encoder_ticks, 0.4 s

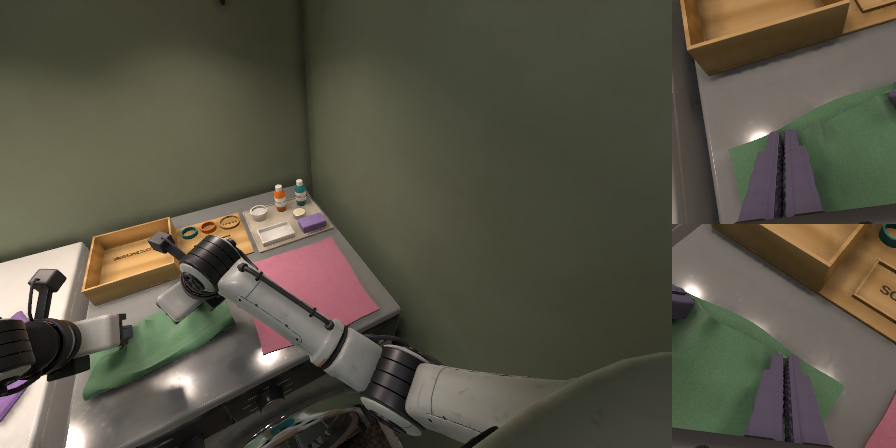R joints 34 -10 -34 81 7 -80 9, 585 69 24, 50 28 -82, 49 -87 0, 3. L joints 95 44 -122 105 -134 46 -104, 574 199 23, 57 -9 -82, -16 -99 0, 4. Torso joints 395. Head -27 40. Camera 145 -39 524, 68 -35 -64, -46 -89 0
2437,1936,1661,2974,2127,1140,2150,3,3126,2548,663,3246,526,2570,870,4,395,1740,2503

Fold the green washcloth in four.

2430,1961,1676,2997,2146,1132,2132,33,3131,2580,654,3248,529,2553,848,50,394,1741,2502
